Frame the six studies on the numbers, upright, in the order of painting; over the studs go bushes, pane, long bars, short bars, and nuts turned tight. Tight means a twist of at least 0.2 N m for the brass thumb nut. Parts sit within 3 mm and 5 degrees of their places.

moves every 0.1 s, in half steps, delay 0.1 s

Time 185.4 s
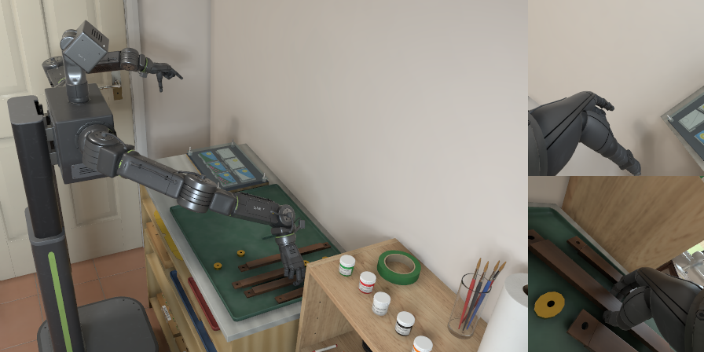C531 R541781570500600500545500411021t513523604i520557605m506557605r492534551l483533547e465705567 L416707769536591522422542453060t512510603i513411604m506463562r492466556l482467550e307693752

R498420499r500500498l500500498
R496406499
R496414499e495454474
R498436499r500501498l500501499e497462486
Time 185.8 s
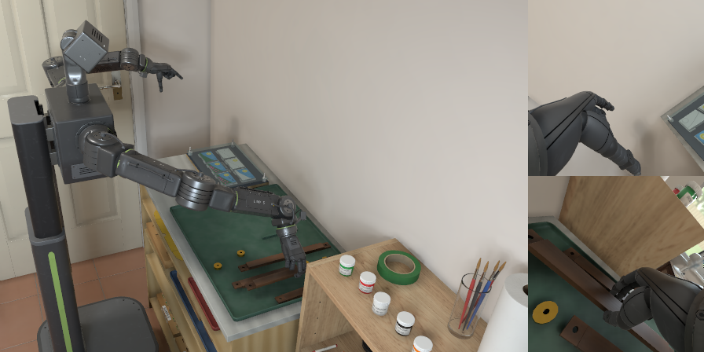C531 R541772569500600500545500411021t513523604i520557605m506557606r492534550l482533545e464700563 L415707769536591522422542453060t512510603i513411604m506463562r492466556l482467550e307693752

R498462499e500474496
R500480500e503486503
hold
R498496499
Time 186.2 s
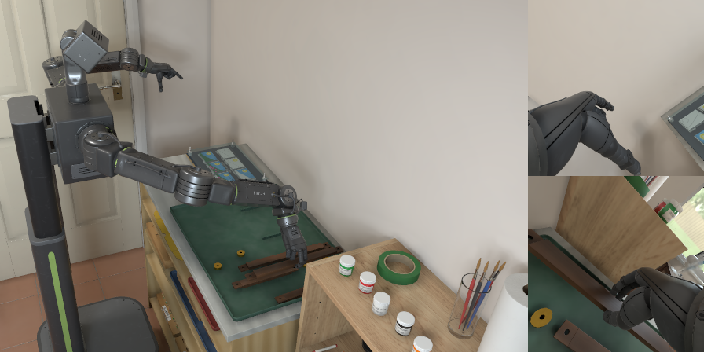C531 R541763570500600500545500411021t513523604i520557605m506557606r492534548l482534544e464695561 L415707770536591522422542453060t512510603i513411604m506463562r492466556l482467550e307693752

Rr499501499l500501499
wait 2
R492502505
R480506518e500490500
R455506545e500478496
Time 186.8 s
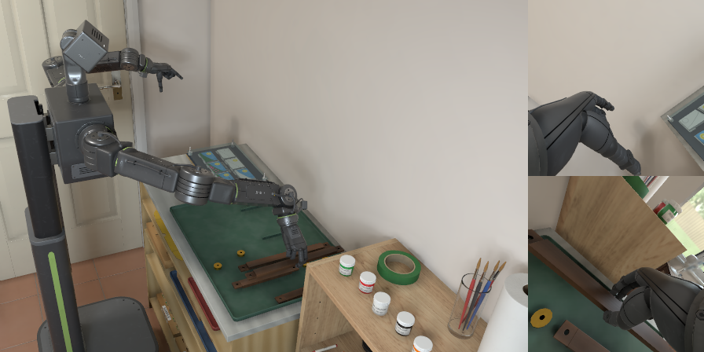C531 R541763570500600500545500411021t513523604i520557605m506557606r491535547l482535543e464695561 L415707769536591522422542453060t512510603i513411604m506463562r492466556l482467550e307693752

R429502573e498464493
R402500599e501454503 Le504500501
R386498617e507444520
R377498626e515432544
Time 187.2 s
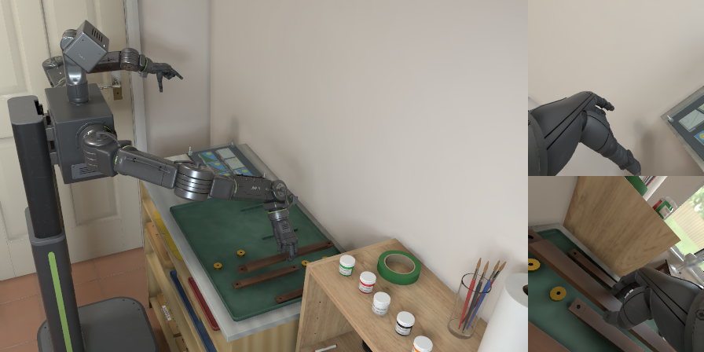C531 R530764581501600500545500411021t513523604i520557605m506557606r491535547l482535543e464688560 L415707769536591522422542453060t512510603i513411604m506463562r492466556l482467550e307693752

R373498629e519426567
R372498627t502512497i499493498r500501500e521430585
R372498627e518436597
R372498627e516448609
